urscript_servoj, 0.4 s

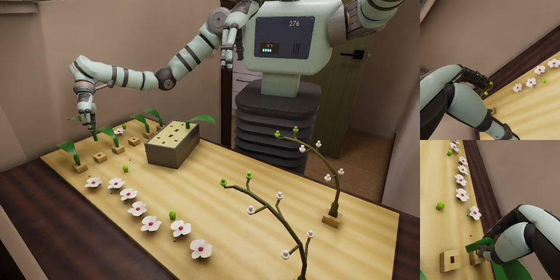R joints 30 38 34 66 88 -111 -23, 500 -521 141, 7 4 -100, 84 53 8, 2, tips 13 29 104, 13 49 105, 6 37 53. L joints 112 35 -78 99 108 -103 122, 466 -41 377, 0 0 -100, -100 0 0, 81, tips 13 10 103, 18 -89 104, 3 -89 105. Torso joints 320. Base. Camera 966 129 474, -79 -37 -49, -41 91 -3
servoj([0.5312, 0.6710, 0.5969, 1.1582, 1.5402, -1.9379, -0.4055]) # right
rq_move(250) # right
set_thumb([0.013, 0.029, 0.104]) # right
set_index([0.013, 0.049, 0.105]) # right
set_middle([0.006, 0.037, 0.053]) # right
servoj([1.9592, 0.6022, -1.3632, 1.7223, 1.8798, -1.8037, 2.1267]) # left
rq_move(0) # left
set_thumb([0.013, 0.010, 0.103]) # left
set_index([0.018, -0.089, 0.104]) # left
set_middle([0.003, -0.089, 0.105]) # left
set_torso([0.320])
set_base([0.000, 0.000, 0.0000])

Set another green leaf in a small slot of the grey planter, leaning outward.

servoj([0.5257, 0.6872, 0.5950, 1.1686, 1.7472, -2.0810, -0.5791]) # right
rq_move(255) # right
set_thumb([0.014, 0.039, 0.101]) # right
set_index([0.015, 0.039, 0.102]) # right
set_base([0.000, 0.000, 0.0001])
